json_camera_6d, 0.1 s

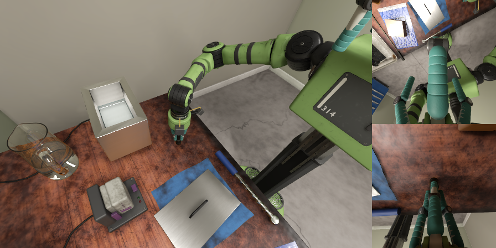R -32 52 722, -6 62 78, -88 -40 24, 17. L 235 -86 207, -6 61 79, -53 -69 49, 102. Camera 1552, 6 -61 -79
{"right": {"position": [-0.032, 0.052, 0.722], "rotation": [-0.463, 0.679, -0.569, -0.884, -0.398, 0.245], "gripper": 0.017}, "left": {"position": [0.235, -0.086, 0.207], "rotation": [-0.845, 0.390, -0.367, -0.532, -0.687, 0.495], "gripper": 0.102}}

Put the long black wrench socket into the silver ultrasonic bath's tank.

{"right": {"position": [-0.032, 0.050, 0.719], "rotation": [-0.463, 0.679, -0.570, -0.884, -0.398, 0.245], "gripper": 0.000}, "left": {"position": [0.235, -0.086, 0.207], "rotation": [-0.845, 0.390, -0.367, -0.532, -0.687, 0.495], "gripper": 0.102}}
